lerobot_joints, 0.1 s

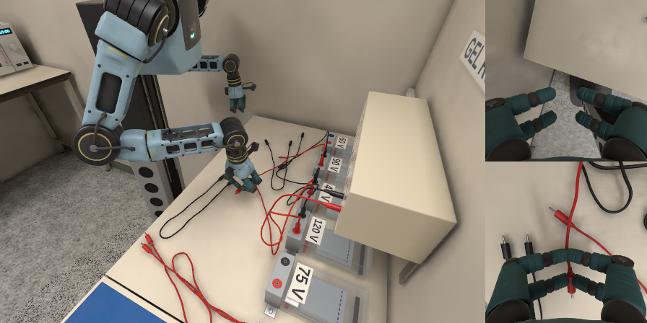R joints -32 23 -8 125 20 -80 54, 271 -216 32, 11 14 -98, 82 -58 1, 0, tips 19 -4 110, 19 6 110, -19 15 105, -19 -3 107. L joints -47 4 2 137 4 -82 88, 224 246 57, 14 -1 -99, -6 -100 0, 24, tips 19 20 109, 19 -20 109, -19 -20 109, -19 20 109. Torso joints 884. Base. Camera 312 -768 580, -6 78 -63, 100 7 -2
{"right_j1.pos": -32.2, "right_j2.pos": 23.3, "right_j3.pos": -8.2, "right_j4.pos": 125.2, "right_j5.pos": 20.4, "right_j6.pos": -80.4, "right_j7.pos": 54.3, "right_grip.pos": 0, "right_thumb_x.pos": 18.6, "right_thumb_y.pos": -4.0, "right_thumb_z.pos": 109.8, "right_index_x.pos": 18.6, "right_index_y.pos": 5.9, "right_index_z.pos": 110.3, "right_middle_x.pos": -18.6, "right_middle_y.pos": 15.0, "right_middle_z.pos": 105.0, "right_ring_x.pos": -18.6, "right_ring_y.pos": -3.5, "right_ring_z.pos": 107.0, "left_j1.pos": -46.9, "left_j2.pos": 3.6, "left_j3.pos": 1.9, "left_j4.pos": 136.6, "left_j5.pos": 4.4, "left_j6.pos": -81.8, "left_j7.pos": 87.8, "left_grip.pos": 21, "left_thumb_x.pos": 18.6, "left_thumb_y.pos": 20.0, "left_thumb_z.pos": 108.9, "left_index_x.pos": 18.6, "left_index_y.pos": -19.8, "left_index_z.pos": 108.8, "left_middle_x.pos": -18.6, "left_middle_y.pos": -20.4, "left_middle_z.pos": 109.0, "left_ring_x.pos": -18.6, "left_ring_y.pos": 20.4, "left_ring_z.pos": 109.2, "t1.pos": 884.2, "forward.pos": 0.0, "left.pos": 0.0, "turn_left.pos": 0.0}

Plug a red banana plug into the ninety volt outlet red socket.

{"right_j1.pos": -35.2, "right_j2.pos": 28.0, "right_j3.pos": -9.1, "right_j4.pos": 133.8, "right_j5.pos": 22.1, "right_j6.pos": -84.3, "right_j7.pos": 49.7, "right_grip.pos": 0, "right_thumb_x.pos": 18.6, "right_thumb_y.pos": 13.4, "right_thumb_z.pos": 90.7, "right_index_x.pos": 18.6, "right_index_y.pos": -19.0, "right_index_z.pos": 80.3, "right_middle_x.pos": -18.6, "right_middle_y.pos": -5.0, "right_middle_z.pos": 88.0, "right_ring_x.pos": -18.6, "right_ring_y.pos": 15.5, "right_ring_z.pos": 84.1, "left_j1.pos": -46.8, "left_j2.pos": 3.5, "left_j3.pos": 1.8, "left_j4.pos": 136.5, "left_j5.pos": 4.2, "left_j6.pos": -81.9, "left_j7.pos": 87.9, "left_grip.pos": 21, "left_thumb_x.pos": 18.5, "left_thumb_y.pos": 19.9, "left_thumb_z.pos": 108.8, "left_index_x.pos": 18.6, "left_index_y.pos": -19.7, "left_index_z.pos": 108.9, "left_middle_x.pos": -18.6, "left_middle_y.pos": -21.1, "left_middle_z.pos": 109.3, "left_ring_x.pos": -18.6, "left_ring_y.pos": 20.9, "left_ring_z.pos": 108.9, "t1.pos": 884.2, "forward.pos": 0.2, "left.pos": 0.0, "turn_left.pos": 0.0}
